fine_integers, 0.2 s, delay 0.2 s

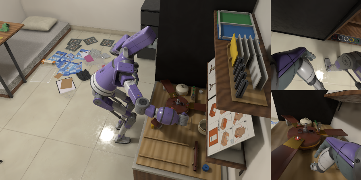R 484 -446 847, -26 25 -93, 71 70 -1, 10, tips 15 28 124, 16 64 125, 6 44 74, -10 40 66. L 122 312 519, -59 -53 -61, -65 -12 75, 96, tips 15 12 123, 21 -106 124, 4 -106 125, -13 -107 122. Base. Camera 157 -1440 2181, 0 71 -71, 100 -1 -1
48440,-44591,84671,-10787,-25741,-1842,1036,1524,2849,12414,1550,6417,12548,599,4354,7398,-982,4043,6606,12242,31246,51937,18508,-12526,-2724,9600,1505,1203,12307,2109,-10569,12422,400,-10623,12529,-1253,-10688,12155,0,0,0

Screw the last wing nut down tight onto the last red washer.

48408,-44485,84862,-7793,-28069,-775,341,1475,2924,12407,1461,6400,12480,603,4352,7412,-981,4024,6605,12231,31242,51946,18508,-12527,-2719,9600,1505,1200,12308,2109,-10567,12423,400,-10621,12529,-1253,-10689,12155,-4,-4,-1
